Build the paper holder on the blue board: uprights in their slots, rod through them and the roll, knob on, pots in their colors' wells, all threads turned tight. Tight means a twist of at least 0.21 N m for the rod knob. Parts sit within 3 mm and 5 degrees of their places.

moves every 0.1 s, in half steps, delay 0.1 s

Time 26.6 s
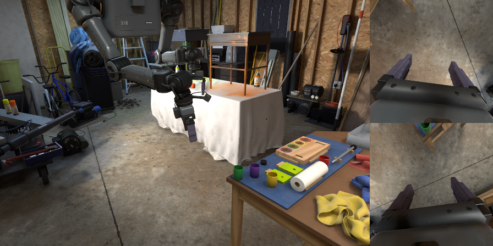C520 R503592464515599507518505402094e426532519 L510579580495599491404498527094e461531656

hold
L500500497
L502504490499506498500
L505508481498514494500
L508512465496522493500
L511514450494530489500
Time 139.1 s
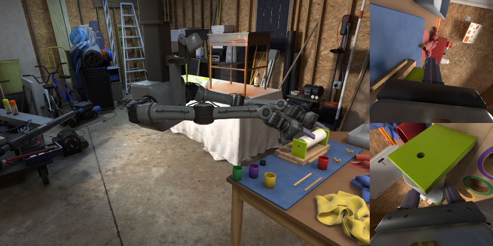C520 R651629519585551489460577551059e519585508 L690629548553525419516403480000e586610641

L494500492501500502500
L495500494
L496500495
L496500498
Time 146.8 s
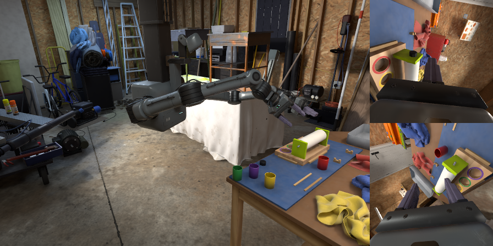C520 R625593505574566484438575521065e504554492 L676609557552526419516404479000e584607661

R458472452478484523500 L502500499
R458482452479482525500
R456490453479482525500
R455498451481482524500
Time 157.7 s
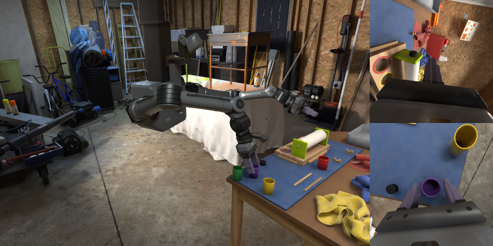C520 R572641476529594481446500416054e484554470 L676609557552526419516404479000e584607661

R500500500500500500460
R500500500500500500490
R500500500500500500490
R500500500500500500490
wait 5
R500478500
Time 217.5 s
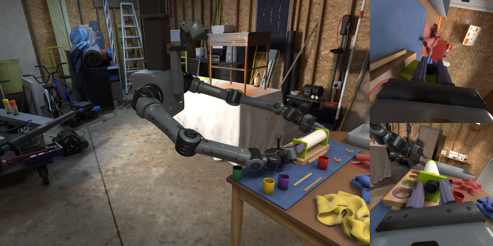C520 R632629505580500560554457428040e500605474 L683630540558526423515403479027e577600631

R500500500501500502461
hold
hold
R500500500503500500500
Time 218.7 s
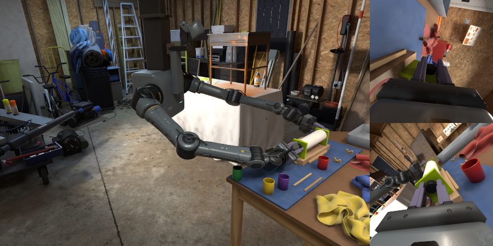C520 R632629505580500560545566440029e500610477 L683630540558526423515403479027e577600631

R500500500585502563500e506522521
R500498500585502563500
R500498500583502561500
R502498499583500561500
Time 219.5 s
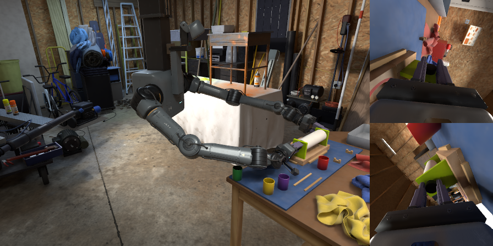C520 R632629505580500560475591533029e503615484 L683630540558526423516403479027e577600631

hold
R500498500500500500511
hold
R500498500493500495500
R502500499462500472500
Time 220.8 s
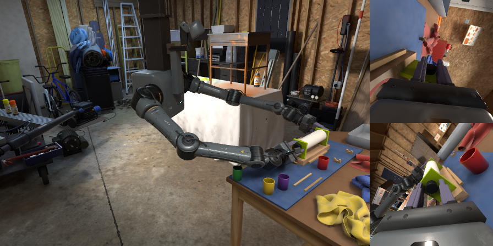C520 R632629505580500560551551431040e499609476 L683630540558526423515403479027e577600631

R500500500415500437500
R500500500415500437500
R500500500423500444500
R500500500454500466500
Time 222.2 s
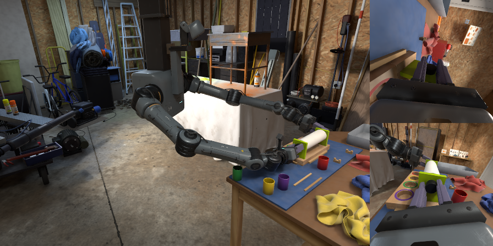C520 R632629505580500560559482421029e500606475 L683630540558526423516403479027e577600631

R500500500585500563500
R500500500585500563500
R500500500585502563500
R500498500583502561500
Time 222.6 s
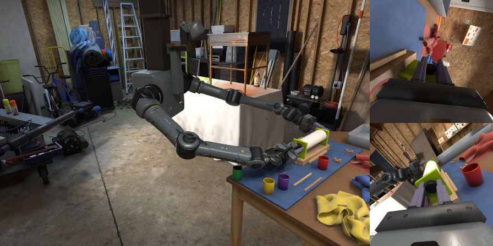C520 R632629505580500560549559435029e500610477 L683630540558526423516403479027e577600631

R500498500583502561500
R500498500585500563500e508516522
R500498500585500563500
R500498500586502564500
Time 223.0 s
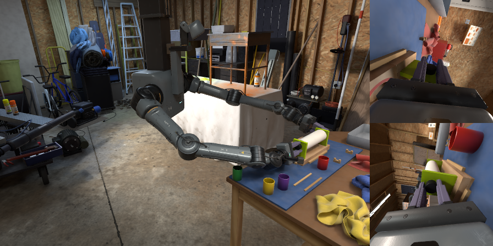C520 R632629505580500560509599488029e501614481 L683630540558527423516404479027e577600631

R498498501582500559500
R498498501553500537500
hold
R500500500505500503500
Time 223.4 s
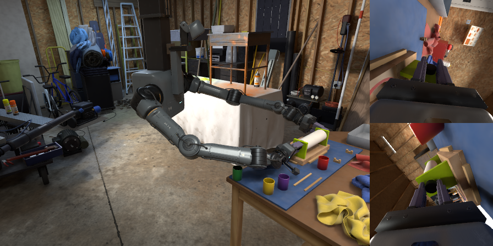C520 R632629505580500560476592532029e502615484 L683630540558527423517404478027e577599631

hold
R500500500504500502511 L500500500497500497513
hold
hold
hold
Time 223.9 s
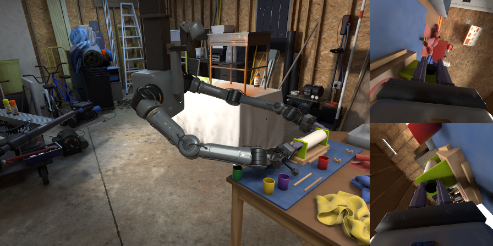C520 R632629505580500560476591533039e502615484 L683630540558527423516404479027e577600631

hold
hold
hold
hold
R481500487 L488494517
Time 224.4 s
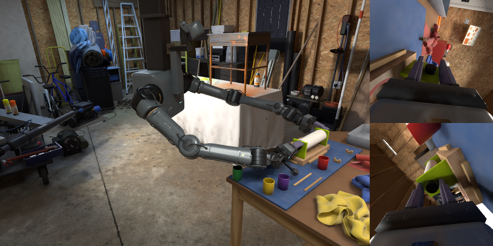C520 R632629505580500560475591534040e502615484 L683630540558526423515403479040e577600631

R465494477 L474484534
R461468478 L470462540
R468436490 L476436530
R479414494 L491416515
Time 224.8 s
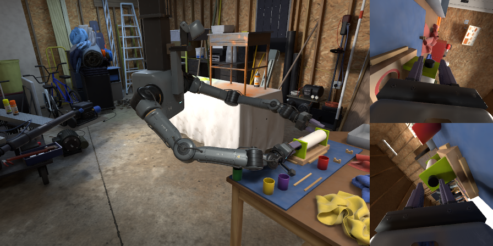C520 R625624501580500559475591534040e494619478 L678624547559526423515403479040e577603647

R486408499 L501414502
R488410502 L502428499
R488420504 L500454500
R488438502 L498478501
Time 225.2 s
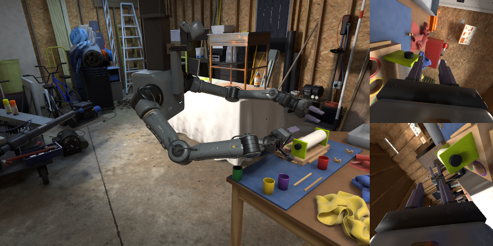C520 R622604501580500559475591534040e492616474 L677607548558526423515403479040e579597649

R493458501
R497478500
hold
R500500503
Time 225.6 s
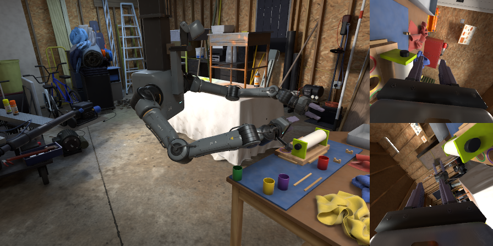C520 R620596501580500560475591534040e492615473 L677605548558526423515403479040e579597649

Re505504506
R500500500
hold
hold
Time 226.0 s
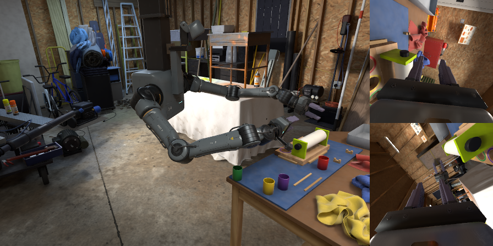C520 R620596501580500560475591534040e493615474 L677606548558526423515403479040e579597649

hold
B500500498
B500500492
B500500482
B500500473
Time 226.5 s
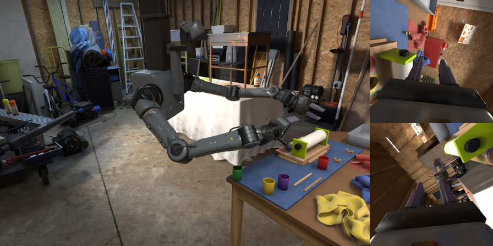C520 R619596499581500558476591534040e490615473 L677606545557526422515403479040e580597646

B500500464
B500500456
B500500449
B500500443
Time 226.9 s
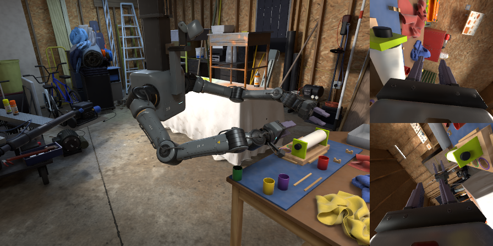C520 R606596480588500548480591537040e474615471 L669606519547526416512403477040e586597630

B500500437
B500500431
B500500427
B500500424
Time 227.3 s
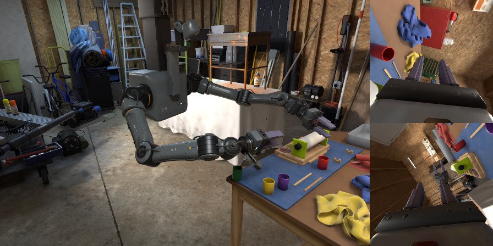C520 R581596454596500529488591540040e448615471 L651605479529526408507403475040e592597603

B500500422
B500500421
B500500421
B500500422
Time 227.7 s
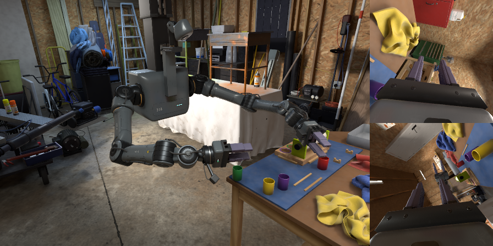C520 R544596429600500505498591542040e420615478 L618605436506526404501403474040e591597571

B500500424
B500500428
B500500432
B500500437
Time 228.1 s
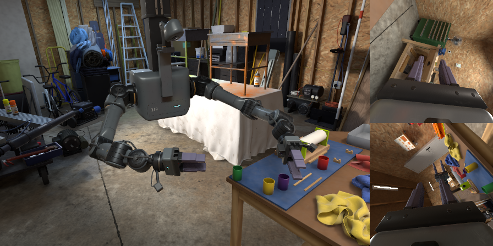C520 R505596414598500482508591541040e396615491 L578606405484526405495403475040e583597543

B500500443
B500500450
B500500458
B500500466
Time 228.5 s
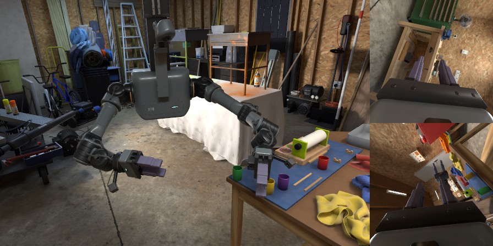C520 R474596410594500466514591540040e381615503 L545606388468526409491403476040e574597525

B500500475
B500500484
B500500492
hold
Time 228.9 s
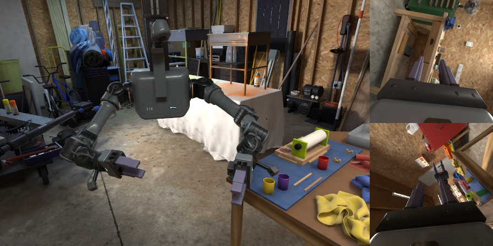C520 R462596410591500460517591538040e376615507 L531606383462526411489403477040e570597518

hold
hold
hold
L503500516502502493520
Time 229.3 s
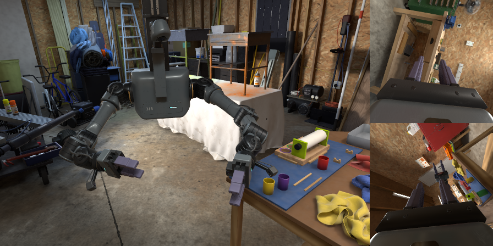C520 R462596410591500460517591538040e376615507 L531606383462526411489403477040e570597519

L509502534505502483500
L515504550507504474500
L515508560509506470500
L516508564507508468500
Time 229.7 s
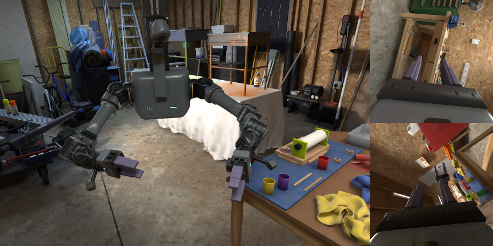C520 R462596410591500460517591538040e376615507 L533606391464535413475407473060e579594524

L516510567509510467500
L516512567511510466500
L518514566510510468500
L518516566512512470500
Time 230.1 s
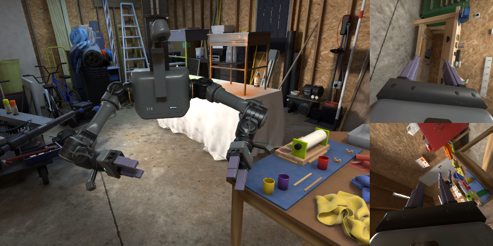C520 R462596410591500460517591538040e376615507 L536609406469549419451419470060e587590531

L517516569513514469500
L517516569513514469500
L518518566512514470500
L516520567512516470500
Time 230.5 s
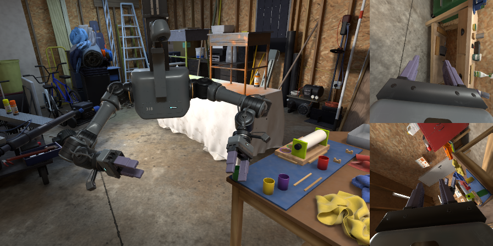C520 R462596410591500460517591538040e376615507 L540612422475563426430435469060e593586537

L516520570514518470500
L517520569516518472500
L519520567514518473500
L517524569514518473500
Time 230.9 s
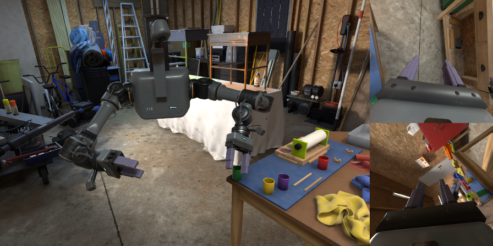C520 R462596410591500460517591538040e376615507 L544617437481574436414456474060e596582541

L517524569515520475500e514480517
L517522569517520476500e512470518
L519524570518520475500e514466517
L517526569517522476500e512462518
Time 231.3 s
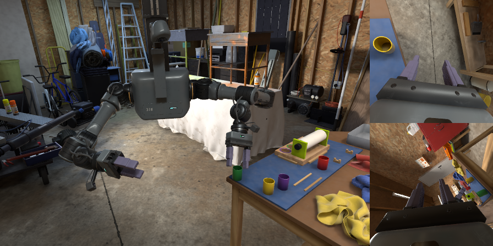C520 R462596410591500459517591538040e376615507 L548622452488584447404476484060e600576546

L519530570518522478500e512470518
Re500494500 L516524567516522479500e508466516
Re502502499 L515530563516520482500e507472515
L511524548514516486500e505480509
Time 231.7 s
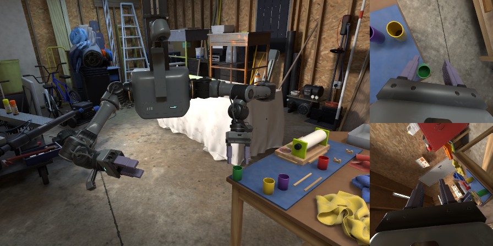C520 R462597410591500460517591538040e376615507 L551628468495591460400494498060e602569550

L508518532510512490500e502484506
L505510516e502492506
L502502506e498496501
Le500496500
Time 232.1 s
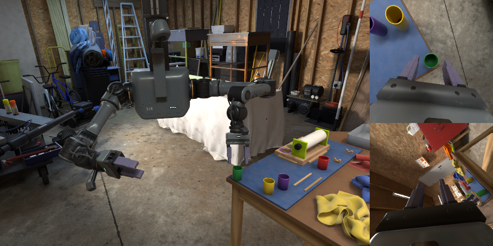C520 R462596410591500460517591538040e376615507 L553631474498594465400500505060e602567552

hold
hold
L500502500
R500502500
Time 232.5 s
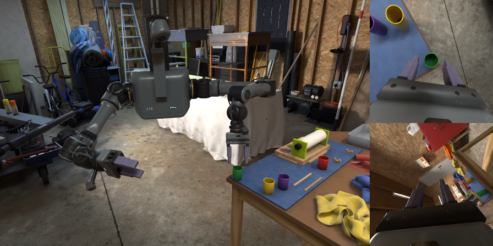C520 R462596410591500459517591538040e376615507 L553631474498594465400500505060e602567551

Re500492503 L500502500e499492498
Re499484506 Le499486498
Re501480507 Le500482500
Re501480507 Le500480500
